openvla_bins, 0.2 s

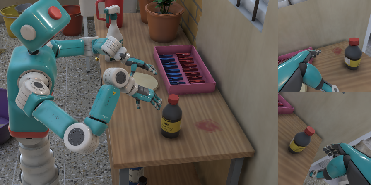R 30 42 1168, 14 72 68, 99 -12 -7, 52, tips 10 0 82, 14 62 83, 3 62 83, -8 62 80, -18 62 71. L 14 -51 1339, 28 96 -3, -92 26 -28, 63, tips 10 23 72, 14 -84 74, 3 -85 73, -8 -86 71, -20 -81 57. Camera 1673, 3 -83 -56

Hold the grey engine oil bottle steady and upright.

149 112 140 120 137 152 209 128 128 128 128 128 128 128 128 128 128 128 128 128 128 128 142 150 131 94 126 110 255 128 128 128 128 128 128 128 128 128 128 128 128 128 128 128
